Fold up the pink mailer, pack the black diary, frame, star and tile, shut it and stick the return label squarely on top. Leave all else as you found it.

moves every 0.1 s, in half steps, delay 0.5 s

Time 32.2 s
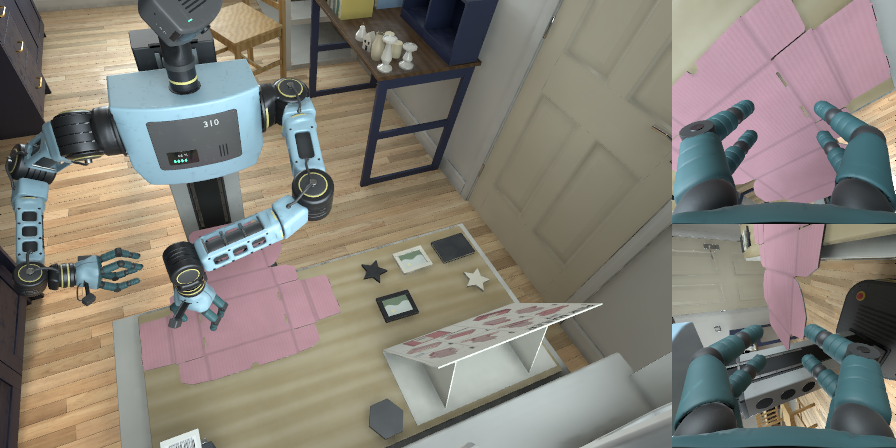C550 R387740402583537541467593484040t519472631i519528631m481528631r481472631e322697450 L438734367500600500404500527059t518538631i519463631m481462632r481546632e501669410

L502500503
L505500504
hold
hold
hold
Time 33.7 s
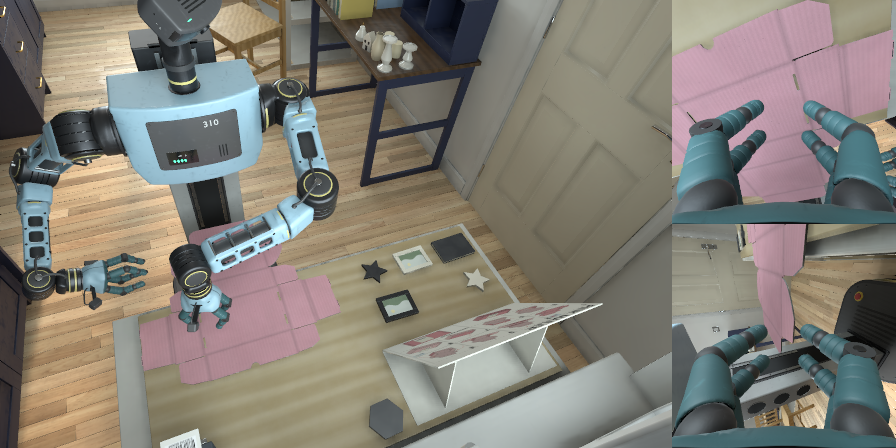C550 R388749403583537541467593484032t519476631i519525631m481524631r481476631e323699449 L443733365500600500400500491037t518526631i519473631m481473631r481527632e504669411

R559500522498502501500t500505500i500496501m500496501r500504501 L551500479499382498500
R532498513t500505500i500496500m500496500r500504500 L551498479499382498500
Rt500505500i500495500m500495500r500505500 L549498481499386498500
Rt500505500i500495500m500495500r500505500 L542498485498404501500
Rt500505500i500495500m500495500r500505500 L531498490498428501500
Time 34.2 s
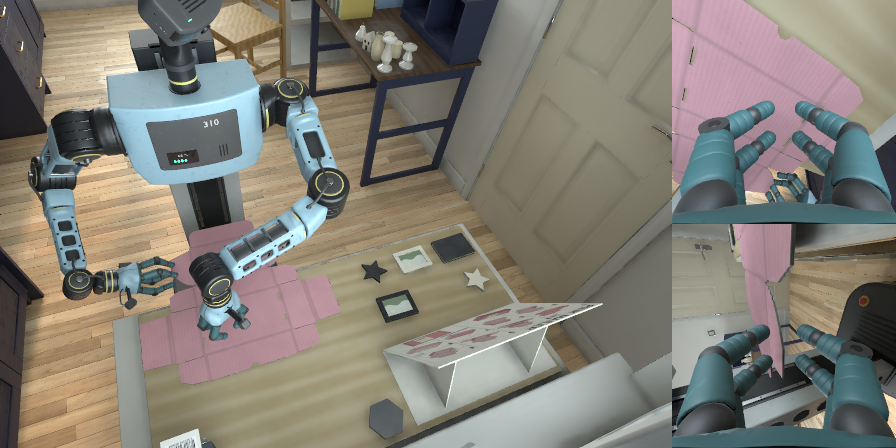C550 R403758409584537540467593484026t519478631i519521630m481521630r481479630e330706451 L453733361500600500436500423020t518519630i519483630m481483630r481517630e509670413

Rt500505500i500495500m500495500r500505500 L520500494500458500500
Rt500505500i500495500m500495500r500505500 L509500499500480500500
Rt500505500i500495500m500495500r500505500
Rt500505500i500495500m500495500r500505500
Rt500505500i500495500m500495500r500505500 L501498502
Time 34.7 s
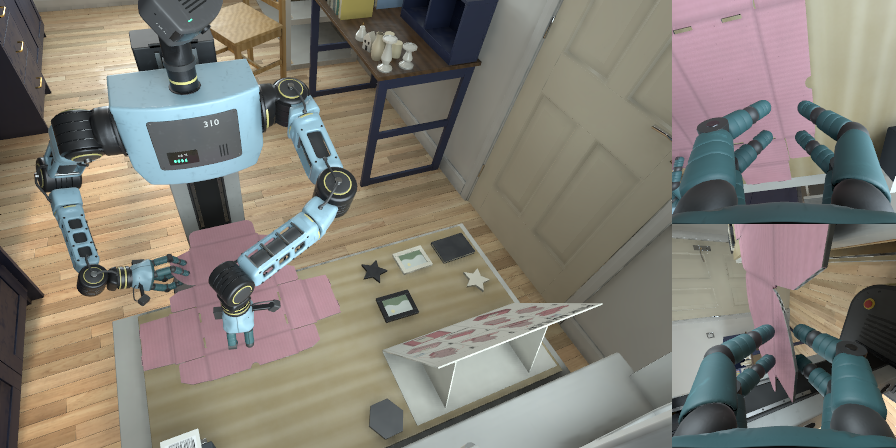C550 R411759412584538539466593484016t519484631i519516631m481516631r481483631e333707452 L464733356500600500522500402026t518521631i519479631m481480631r481521631e513671415

Rt500501500i500495500m500497500r500505500
Rt500502500i500499500m500499500r500503500
Rt500511495i500485493m500484493r500514493
Rt500520488i500473482m500471482r500527483
Rt500526483i500464473m500463472r500534473
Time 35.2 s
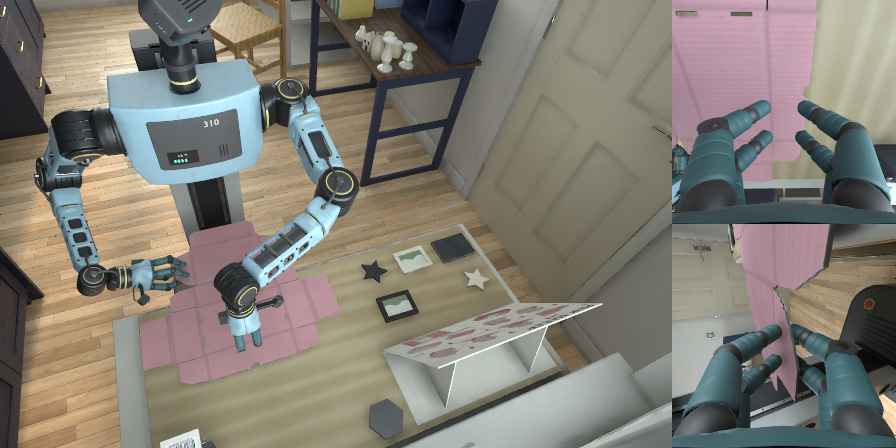C550 R411759412584538539466593484003t519491631i519510631m481510631r481490631e333707452 L466733355500600500535500406026t518521631i519479631m481480631r481521631e514672415

R501500502i500466474m500464473r500533475
R501500502t500524485r500532476
Rr500531477
hold
hold
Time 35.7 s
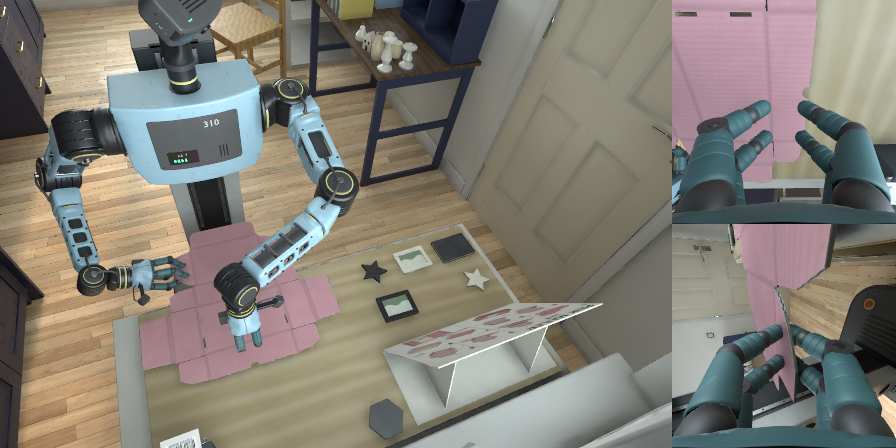C550 R411758412584538539466593484000t518493631i519507631m481508631r481494630e333707452 L466733355500600500534500406026t518521631i519479631m481480631r481521631e514672415

L495530496
L489562490
L483602485
L483620480499502498500
L485606484
R501496502503502501500 L491576489
R503472501512502504500 L495540496
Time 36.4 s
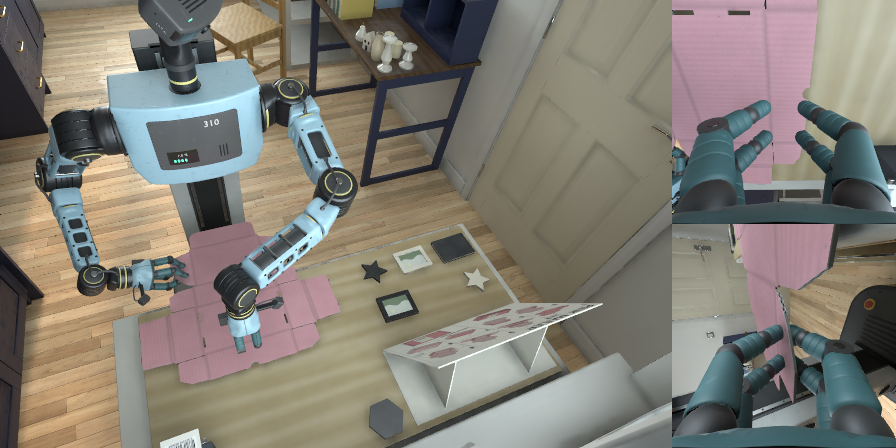C550 R411758412584537539466593483000t518494630i519506630m481508631r481495630e333707452 L466736355500600500534500406026t518521631i519479631m481480631r481521631e513672415

R503448498521500508500
R503436493527500509500
R504438491527500509500
R505440490527500509500 Lm500499501r500502501
R504440488526500507500e493502481
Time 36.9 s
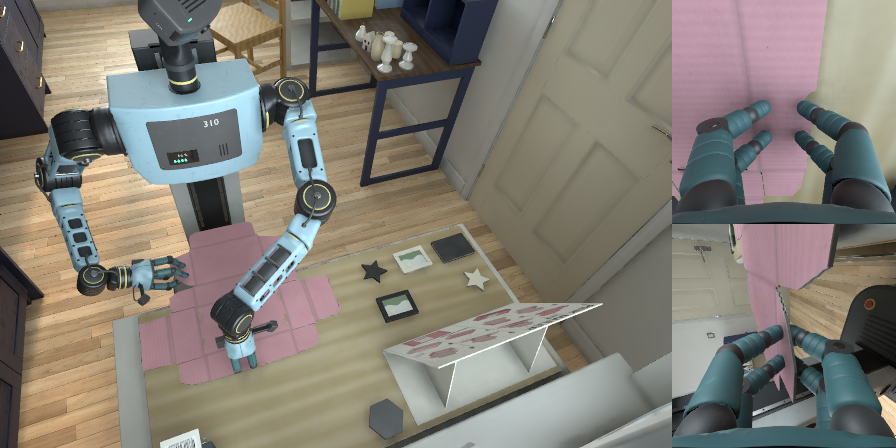C550 R411758412584537539466593484000t518494630i519507630m481508631r481495630e333707452 L463755351500600500534500406025t519520631i519479631m481479631r481520631e502680414

R506438484526500507500
R506438480527500509500t500522486i500466474m500465473 Lt500501501
R508438479527500509500 Li500500501m500499502
R508438476527500509500 Lr500503501
R509440473526500507500 Lt500502501
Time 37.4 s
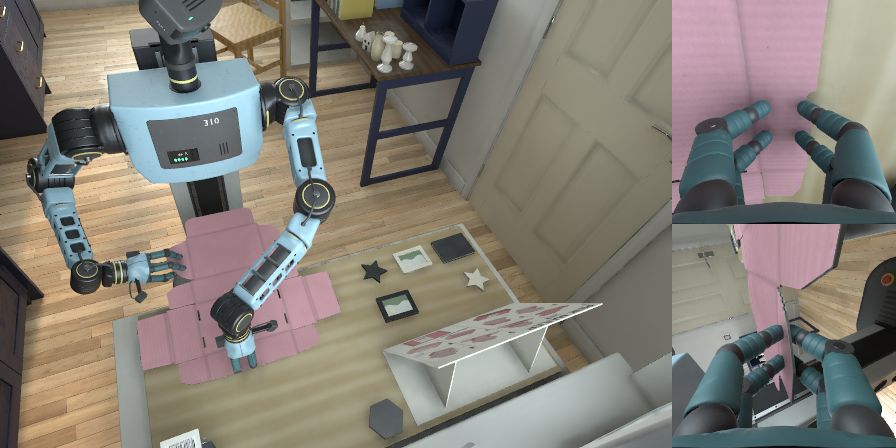C550 R412745411581535546459591502000t519494630i519507631m481507631r481495630e329705449 L463755351501600500533499406025t519521631i519479630m481479630r481520631e502681414

R510444470526500507500 Li500500502
R510446470524500508500
R511446469524500508500 Lr500503501
R512444464527502509500 Lm500498502
R513444461529502508500
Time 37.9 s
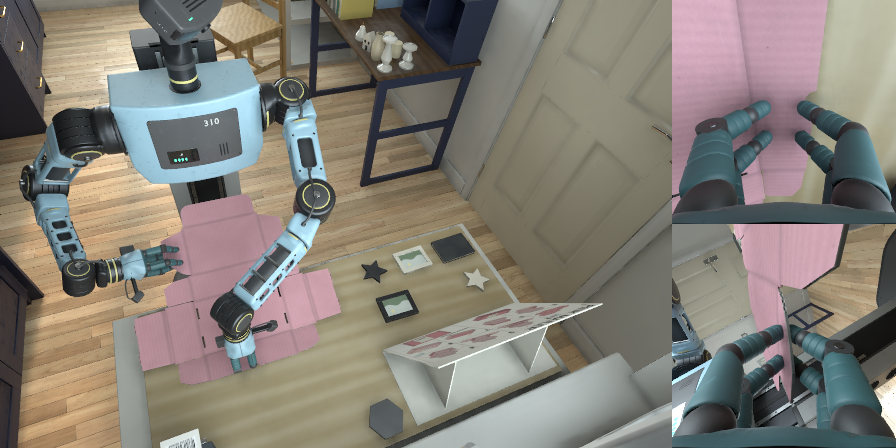C550 R413733407579532552453587518000t519494630i519507631m481507631r481495630e328706442 L463755351501600500533499406025t519520631i519479631m481479630r481520631e502681414

R510458470520502506500 Li500498501r500503501
R505482485508500502500 Lm500497502
R494520513490500495500 L500526500
R486552535472500489500e496498562 L500524500
R485570543464502488500 L500510500m500497502
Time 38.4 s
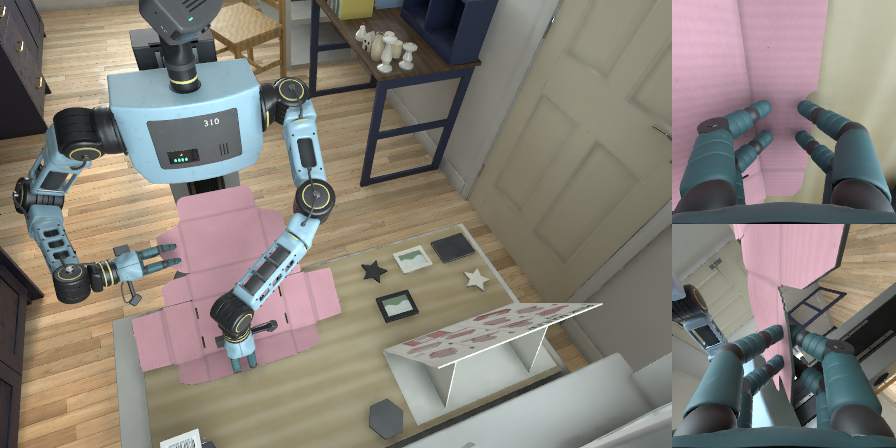C550 R415721401577527558448578533000t519494630i519507630m481507630r481494630e329708431 L462755351501600500533500406025t519521631i519480631m481480631r481521631e502681413

R487572539464500488500 L499492503498500504500t500508500i500492501m500491501r500510501
R488570534465500489500 L501462516493500519500t500513500i500487501m500485501r500515501
R490570533466500491500 L503434538488500536500i500486501m500484501r500511500
R493566533467500490500 L503436572479500556500t500504500i500490500m500492500r500504500
R493564530469500492500 L498462598476500570500t500499500i500498499m500500499r500499499
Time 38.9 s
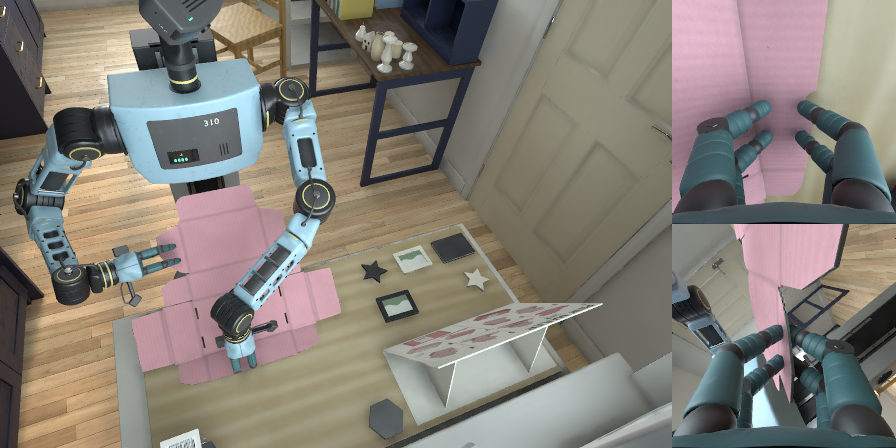C550 R415722402578526557449579533000t519494630i519507630m481507630r481494630e329708430 L462755351500600500533500406025t519521631i519479631m481480631r481521631e502681414

R493562523471500492500 L495514596475500573500i500502499m500504499r500497499
R493564519471500492500 L493552575479500568500i500504499
R494574516469500492500 L496564545487500546500t500499500
R494580513467500490500 L499552524
R496570509470500490500t500521488i500465473m500466474 L500536512i500497501
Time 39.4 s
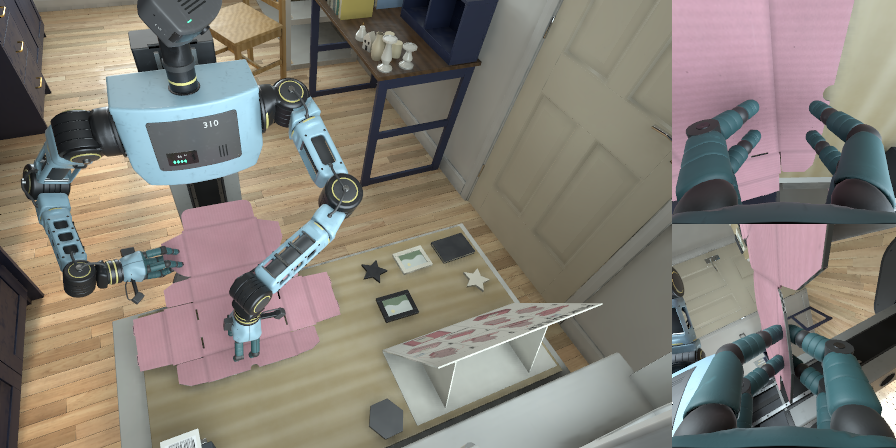C550 R412737408581532550457589512000t519494630i519506630m481507630r481495630e329706444 L462746358478597491533499406050t519532631i519466632m481466632r481533632e517680420

R496552505477500493500t500516492i500472482m500473483r500526484 L500528507499500503500i500496502
R498532501485500498500t500506497i500490495m500490495r500509495 Li500494502
Rt500500499i500502500m500501500r500499500 Li500493503
Rt500498499i500504500m500502499r500496500 Lt501498500i500492503
Rt500496499i500506500m500503499r500494500 Li500491503
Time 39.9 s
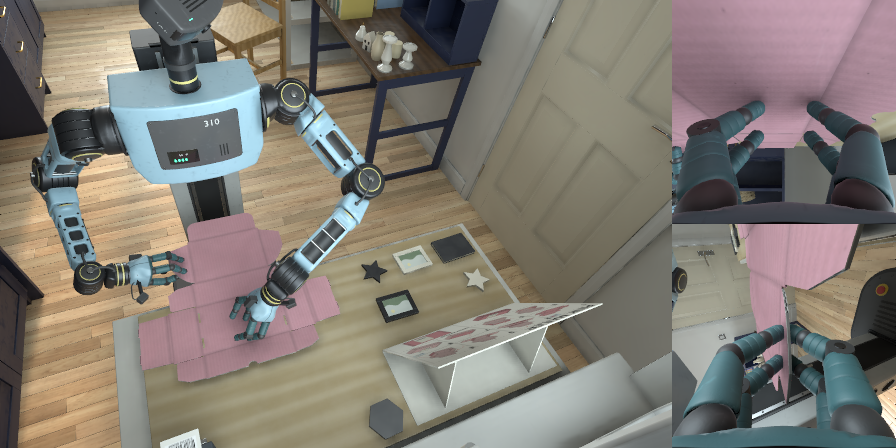C550 R411753412583536542464593492000t519495630i519507631m481506630r481494630e331706451 L460752370445581480534499406041t518530631i519474630m481470631r481530631e532690442

Rt500493500i500507500m500506499r500491500 Li500490503
Rt500492501m500507500r500493501 Li500489504
Rm500505501 Lt501498501
Rt500498501 Li500488504
Lt502497501i500487504
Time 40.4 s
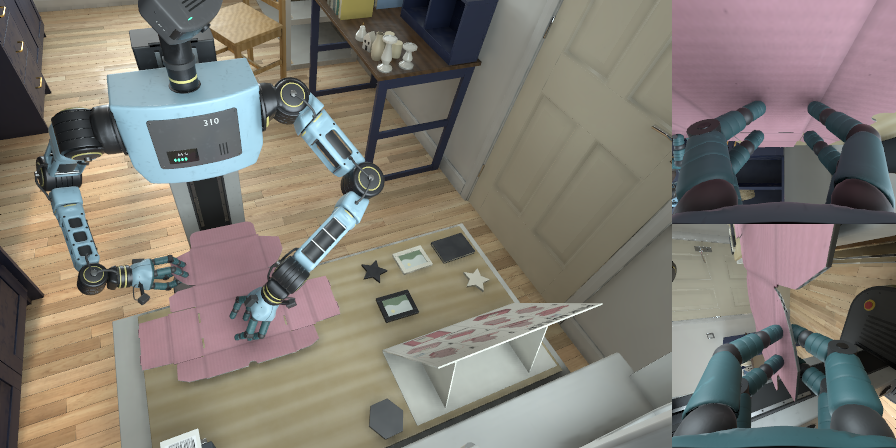C550 R411758412584537539466593483002t519492630i519510631m481510631r481492630e333707452 L460752370445581479534499406041t518531631i519474629m481470631r481530631e533691442

Li500486503
Lt502497500i500485503
Li500484503
Rm500499500 Li500484503
Li500483503
hold
Li500482503
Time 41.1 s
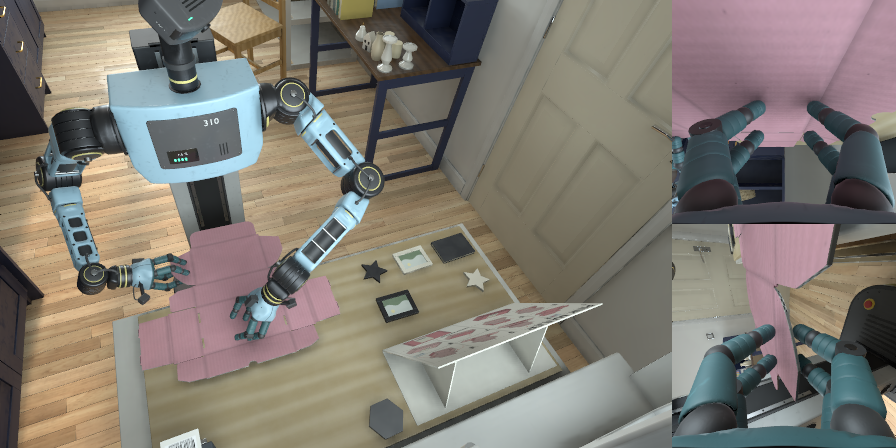C550 R411758412584538539466593484016t519484631i519516631m481517631r481484631e332707452 L460752370445581480533499406041t518530632i519474630m481470631r481530631e533691442

Li500481503
Lt502498499
R502500496e506504501 Li500480503
R501500494e507506500 Li500479502
hold
Li500478502
Li500477502
hold
Lt500500501i500476502
R492498498t500501500i500497499m500496499r500503499 L498528508
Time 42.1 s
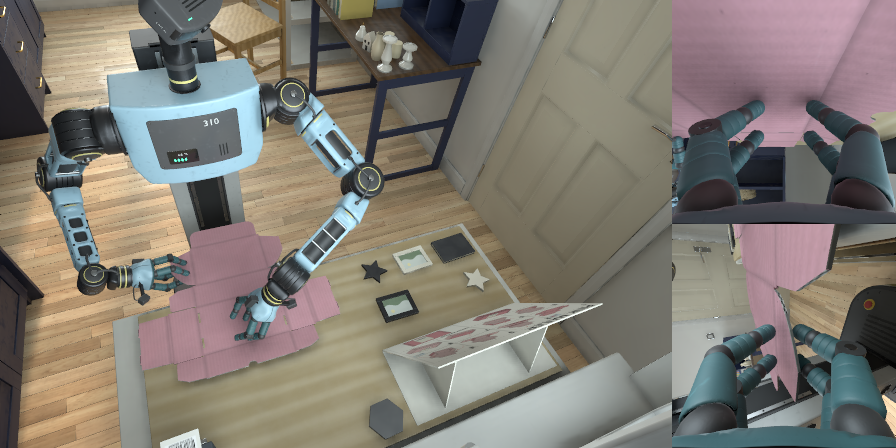C550 R411758412584538539466593484016t519484631i519516631m481516631r481484631e333707453 L460752370445581480533499406040t519529631i519473631m481470631r481530631e533691442

R474494493t500505498i500492497m500491497r500508497 L498524508i500475502
R452490488t500501500i500498499m500497499r500503499
R437486483i500501501m500502501r500499501 L496522509i500474502
R436492489524506501500 Li500474501
R443504500567520505500m500504501 Lt500502501i500473501
R453516511604532507500m500502500
R459522517624538509500
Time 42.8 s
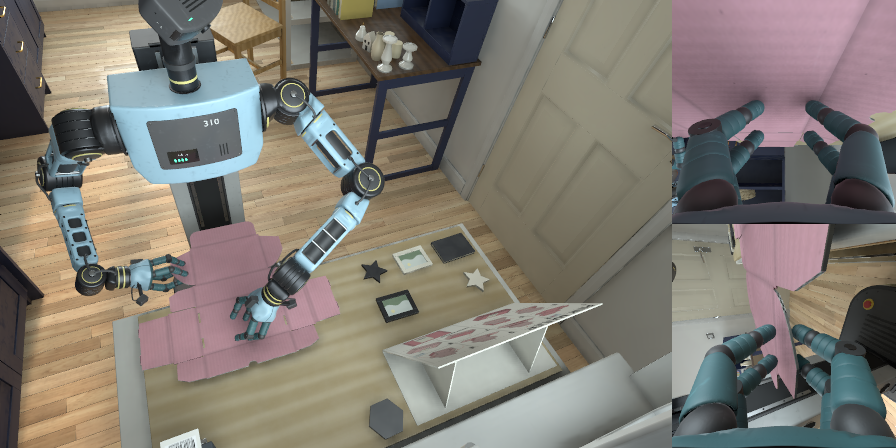C550 R410758412584538539466593484014t519485631i519515631m481514631r481485631e332707453 L460752369445581480533499406040t519529631i519473631m481470631r481530631e533691442

R476528515630538510500e517518489 Lt500502500i500472500
R506538506632538511500e531530490
R534544497632538511500e541536490
R550548492632538511500e544534495 Lt500502500
R580540492608532510500e548530505
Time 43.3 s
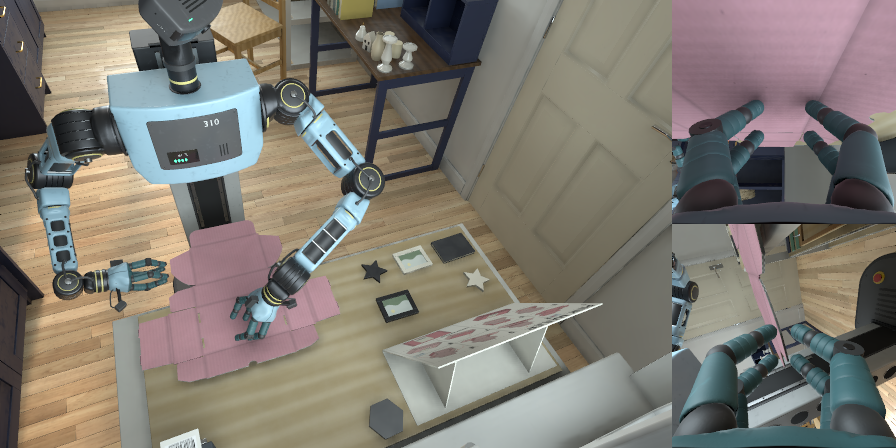C550 R397757410587527541463592517013t519486631i519515631m481515631r481486631e329704451 L460752369445581480534500406041t519529631i519472631m481470631r481530631e533691442

R632526492566520508500e559534507
R644500499528508506500e550524516
R609476504505502508500 Li500477500
R563458510497502514500 Li500478500
R537452514496506519500 Li500479500
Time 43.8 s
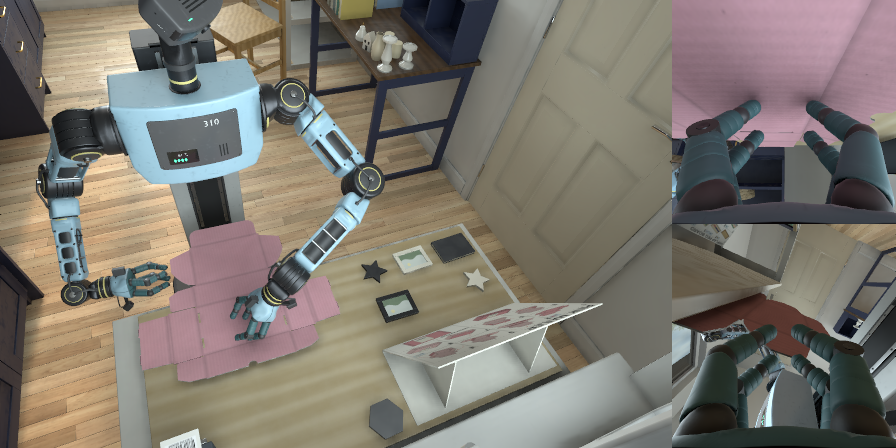C550 R399765411597499526476529593013t519486631i519515631m481515631r481485631e335710448 L460752370445581480534500406045t519530631i519469631m481470631r481530631e533691442

R540446515495514522500 Li500480500
R558442513495524522500
R585438510496530524500r500499500 Li500481500
R610438506499532529500e514476555 Li500482501
R628440499499528532500e527498531 Lt501502501i500483501
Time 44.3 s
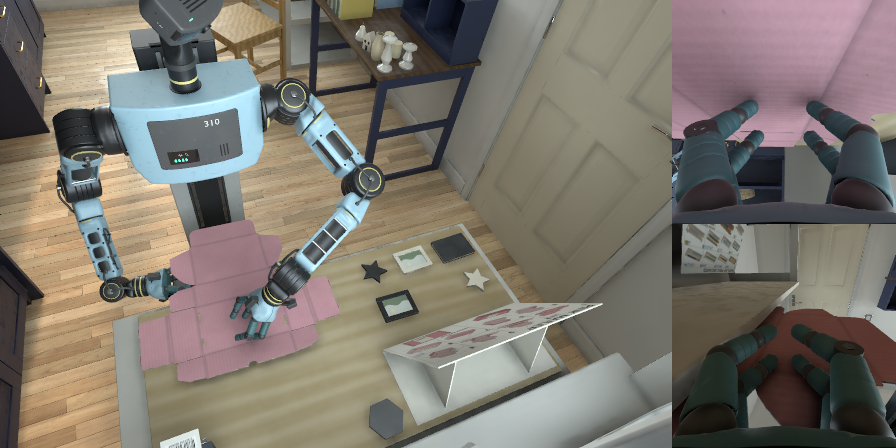C550 R422765410599499517483499599013t519486631i519515631m481515631r481485631e343714452 L460752370444581480534500406047t518530631i519466631m481470631r481530631e533691442

R635446492500518533500e551522510
R626452482498504534500e578542496 Li500484501
R601464469499492536500
R571476459500484538500 Li500485501
R550484456500482533500
